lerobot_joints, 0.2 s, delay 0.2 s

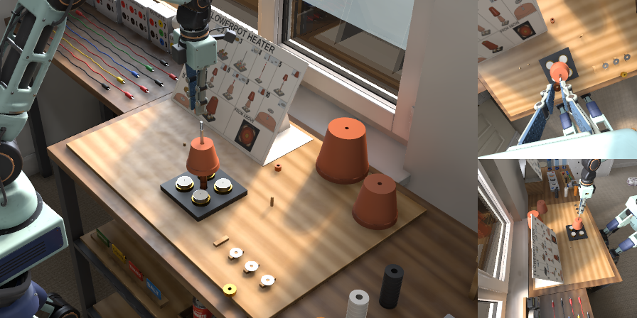R joints 20 25 22 96 -11 60 18, 528 -26 281, 0 0 -100, -21 -98 0, 17. Torso joints 356. Base. Camera -378 -1082 1217, 55 56 -62, 71 -70 0
{"j1.pos": 19.7, "j2.pos": 25.2, "j3.pos": 21.8, "j4.pos": 96.2, "j5.pos": -10.6, "j6.pos": 60.4, "j7.pos": 17.5, "grip.pos": 12, "t1.pos": 356.0, "forward.pos": 0.0, "left.pos": 0.0, "turn_left.pos": 0.0}

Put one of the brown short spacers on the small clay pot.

{"j1.pos": 20.4, "j2.pos": 26.0, "j3.pos": 21.1, "j4.pos": 96.9, "j5.pos": -11.0, "j6.pos": 58.9, "j7.pos": 16.6, "grip.pos": 5, "t1.pos": 356.0, "forward.pos": 0.0, "left.pos": 0.0, "turn_left.pos": 0.0}
